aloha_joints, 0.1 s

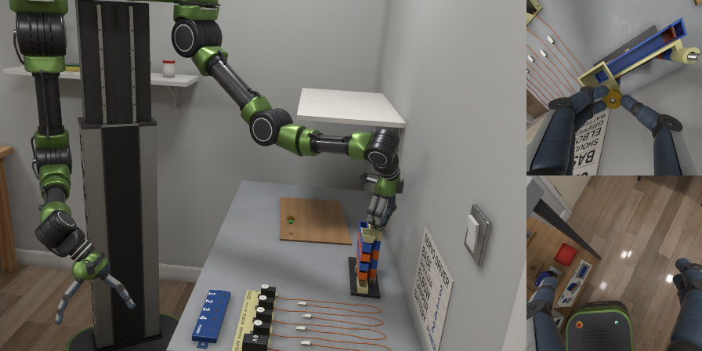R joints 4 -12 95 47 -65 62, 488 -168 810, 50 0 -87, 0 -100 0, 126, tips 0 -88 137, 12 87 139, -12 87 139. L joints 30 47 51 -35 -91 -102, 624 587 1004, 3 -8 -100, -35 93 -9, 17, tips 0 17 144, 12 -16 146, -12 -17 146. Torso joints 715. Base. Camera 1577 -265 1556, -84 42 -33, 43 90 5
[0.516, 0.812, 0.892, -0.603, -1.590, -1.774, 0.13, 0.000, 0.017, 0.144, 0.012, -0.016, 0.146, -0.012, -0.017, 0.146, 0.063, -0.208, 1.661, 0.820, -1.139, 1.073, 1.00, 0.000, -0.088, 0.137, 0.012, 0.087, 0.139, -0.012, 0.087, 0.139, 0.715, 0.000, 0.000, 0.000]

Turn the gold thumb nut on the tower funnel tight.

[0.532, 0.716, 1.069, -0.472, -1.377, -2.259, 0.01, 0.000, 0.001, 0.138, 0.012, -0.003, 0.141, -0.012, -0.004, 0.142, 0.063, -0.208, 1.660, 0.820, -1.139, 1.072, 1.00, 0.000, -0.088, 0.137, 0.012, 0.087, 0.139, -0.012, 0.088, 0.138, 0.715, 0.000, 0.000, 0.000]
